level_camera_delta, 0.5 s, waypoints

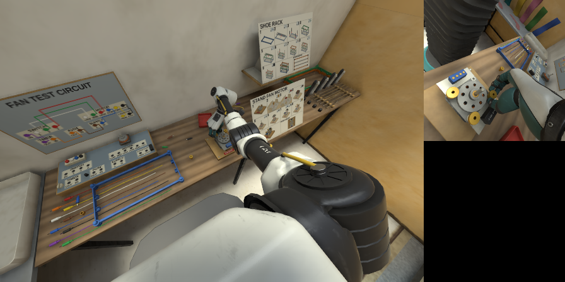R 26 661 513, 0 100 0, -67 0 -75, 14, tips 15 33 124, 24 62 125, 6 62 125, -10 42 57, -22 41 51. Base. Head -29 55. Camera 1553, 0 82 57, 100 0 0

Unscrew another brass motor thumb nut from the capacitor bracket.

R500501500501522500505t500497500i500503500m500503500r500500500l500500500 B500500500
